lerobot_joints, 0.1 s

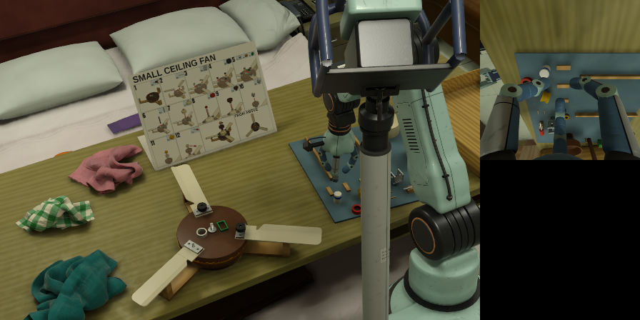R joints 1 19 117 1 36 35, 413 -9 94, 0 1 -100, 79 -61 0, 37, tips 0 -27 147, 23 13 146, -22 13 147. Torso joints 266. Base. Camera -707 728 1290, 70 -28 -65, -42 -91 -6
{"j1.pos": 1.5, "j2.pos": 19.3, "j3.pos": 116.5, "j4.pos": 1.0, "j5.pos": 35.6, "j6.pos": 35.5, "grip.pos": 26, "thumb_x.pos": 0.0, "thumb_y.pos": -26.9, "thumb_z.pos": 146.9, "index_x.pos": 22.7, "index_y.pos": 13.1, "index_z.pos": 146.5, "middle_x.pos": -22.2, "middle_y.pos": 13.3, "middle_z.pos": 146.6, "t1.pos": 265.5, "forward.pos": 0.0, "left.pos": 0.0, "turn_left.pos": 0.0}

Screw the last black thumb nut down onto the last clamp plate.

{"j1.pos": 5.6, "j2.pos": 20.1, "j3.pos": 117.4, "j4.pos": 1.1, "j5.pos": 34.0, "j6.pos": 29.2, "grip.pos": 27, "thumb_x.pos": 0.0, "thumb_y.pos": -27.0, "thumb_z.pos": 147.0, "index_x.pos": 24.0, "index_y.pos": 13.6, "index_z.pos": 146.7, "middle_x.pos": -23.1, "middle_y.pos": 13.9, "middle_z.pos": 146.8, "t1.pos": 265.5, "forward.pos": -0.2, "left.pos": -0.1, "turn_left.pos": 0.0}
